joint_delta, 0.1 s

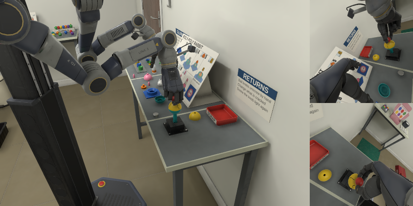R joints -61 45 20 57 -33 -104 102, 417 137 156, -14 27 -95, 44 -84 -31, 20, tips 16 29 124, 24 65 125, 6 63 125, -10 40 64, -21 39 58. L joints -46 -29 79 121 49 -79 -29, 334 343 207, 0 0 -100, -98 21 0, 96, tips 15 12 123, 21 -106 124, 4 -106 125, -13 -107 122, -28 -104 102. Torso joints 727. Base. Camera 525 -624 613, -21 82 -53, 98 20 -7

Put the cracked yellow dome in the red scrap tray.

R524453444567546559232484t501515495i499492498m500493497r500500497l501500498 L500500501500500500500500 B500500500
